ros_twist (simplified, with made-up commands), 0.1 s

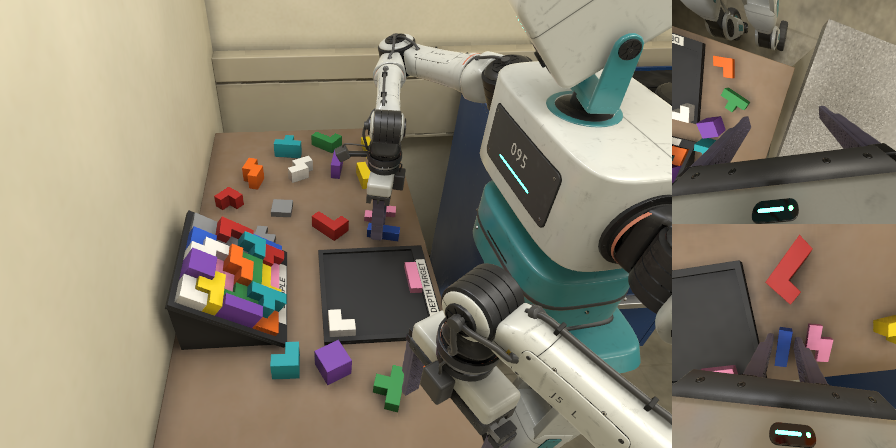R 285 -232 26, 0 0 -100, -37 -93 0, 39. L 329 282 139, 0 0 -100, -34 94 0, 128. Base. Camera 526 560 778, -13 -73 -67, -99 17 1

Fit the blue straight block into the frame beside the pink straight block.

right_twist: {linear: {x: 0.002, y: 0.002, z: -0.003}, angular: {x: 0.00, y: 0.00, z: 0.00}}
right_gripper: {position: 0.039}
left_twist: {linear: {x: 0.000, y: 0.000, z: 0.000}, angular: {x: 0.00, y: 0.00, z: 0.00}}
left_gripper: {position: 0.128}
cmd_vel: {linear: {x: 0.000, y: 0.000}, angular: {z: 0.00}}
